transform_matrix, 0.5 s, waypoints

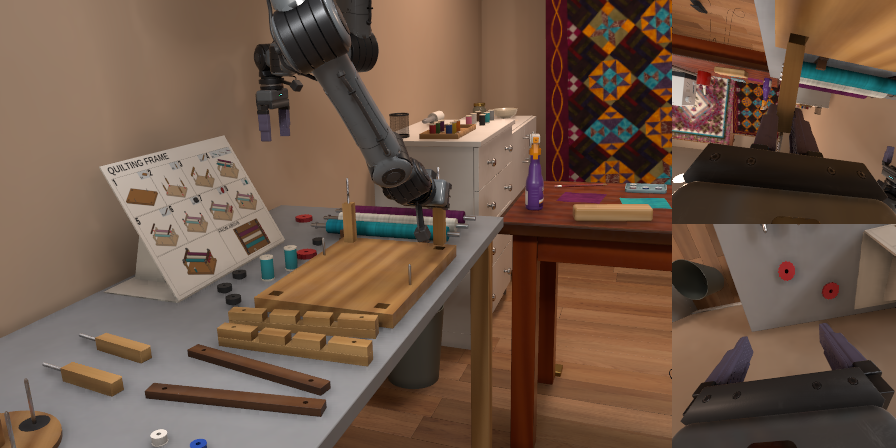R 380 -430 1037, 0 0 -100, 0 100 0, 94. L -160 -160 932, 0 -91 -41, 100 0 0, 21. Base. Camera -554 1149 1262, 42 -87 -26, -90 -42 -6
right matrix: -1.000 -0.001 0.000 0.380 0.000 1.000 0.003 -0.430 0.000 0.003 -1.000 1.037; gripper: 0.094
left matrix: 0.005 1.000 -0.002 -0.160 0.409 -0.004 -0.913 -0.160 -0.913 0.003 -0.409 0.932; gripper: 0.021
base: 0.000 0.000 0.000

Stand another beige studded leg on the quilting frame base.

right matrix: -1.000 0.000 0.000 0.380 0.000 1.000 0.000 -0.429 0.000 0.000 -1.000 1.036
left matrix: 0.003 1.000 -0.002 -0.160 0.411 -0.003 -0.912 -0.160 -0.912 0.002 -0.411 0.929; gripper: 0.000
